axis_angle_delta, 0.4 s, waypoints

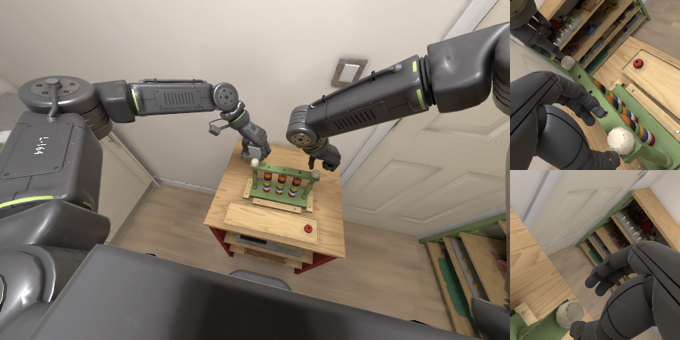R 483 -114 1041, 0 0 -100, 29 -96 0, 36, tips 13 15 104, 20 63 106, 5 64 105, -9 34 55, -18 33 50. L 487 95 1040, 0 1 -100, 13 99 1, 36, tips 13 -15 104, 20 -63 106, 5 -64 106, -8 -34 55, -18 -33 50. Base. Head 12 54. Camera 126 19 1468, 57 12 -81, 21 -98 0

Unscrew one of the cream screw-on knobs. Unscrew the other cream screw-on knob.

right position: -0.1 -0.1 0.0; rotation: -0.21 0.19 -0.96 0.7; gripper: 3.6; thumb: 0.0 -0.1 0.0; index: 0.0 0.0 0.0; middle: 0.0 0.0 0.0; ring: 0.0 0.0 -0.1; little: 0.1 0.0 0.0
left position: -0.2 -0.4 0.0; rotation: -0.01 0.01 -1.00 48.3; thumb: 0.0 0.0 0.0; index: 0.0 0.0 0.0; middle: 0.0 0.0 0.0; ring: 0.0 0.0 0.0; little: 0.1 0.0 0.0
base: 0.0 0.0 0.0
